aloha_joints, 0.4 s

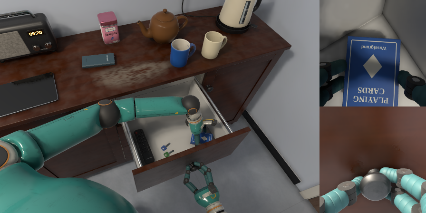R joints 15 71 -35 122 -118 -23 -112, 410 -180 84, 71 70 -11, 70 -71 0, 13, tips 0 -16 144, 12 16 144, -12 11 147. L joints 100 10 -60 52 -111 68 -113, 571 -176 42, 5 -36 -93, -99 -16 1, 60, tips 0 38 145, 12 -39 147, -12 -40 146. Torso joints 307. Camera 111 -139 862, 54 20 -82, 39 -92 4
[1.750, 0.170, -1.045, 0.900, -1.935, 1.189, -1.970, 0.48, 0.000, 0.038, 0.145, 0.012, -0.039, 0.147, -0.012, -0.040, 0.146, 0.256, 1.234, -0.612, 2.136, -2.054, -0.404, -1.949, 0.10, 0.000, -0.016, 0.144, 0.012, 0.016, 0.144, -0.012, 0.011, 0.147, 0.307]

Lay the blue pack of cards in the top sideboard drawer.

[1.749, 0.166, -1.047, 0.894, -1.937, 1.184, -1.972, 0.36, 0.000, 0.018, 0.141, 0.012, -0.022, 0.144, -0.012, -0.023, 0.144, 0.244, 1.244, -0.607, 2.142, -2.053, -0.411, -1.949, 0.00, 0.000, 0.006, 0.133, 0.012, 0.004, 0.140, -0.012, -0.011, 0.136, 0.307]
